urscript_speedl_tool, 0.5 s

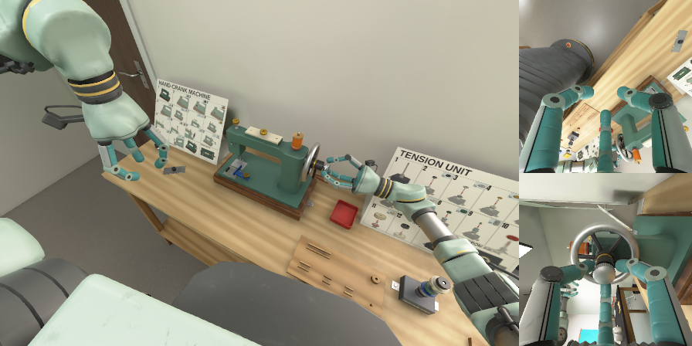R 222 487 458, -88 0 48, -23 88 -41, 35, tips 0 -27 146, 23 12 146, -21 13 147. L -239 302 298, 0 100 -1, -65 1 76, 40, tips 0 28 146, 24 -14 147, -24 -14 146. Base. Head 19 48. Camera 700, 0 74 67, 100 0 0

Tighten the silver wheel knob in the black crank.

speedl(in_tool([-0.001, 0.000, 0.001, 0.00, 0.00, -1.80]), a=5) # right
rq_move(204) # right
set_thumb([0.000, 0.006, 0.000]) # right
set_index([-0.006, -0.003, 0.000]) # right
set_middle([0.006, -0.004, 0.000]) # right
speedl(in_tool([0.000, 0.000, 0.000, 0.00, 0.00, 0.00]), a=5) # left
rq_move(184) # left
set_thumb([0.000, 0.000, 0.000]) # left
set_index([0.000, 0.000, 0.000]) # left
set_middle([0.000, 0.000, 0.000]) # left
set_base([0.000, 0.000, 0.000])
set_head([0.00, 0.00])
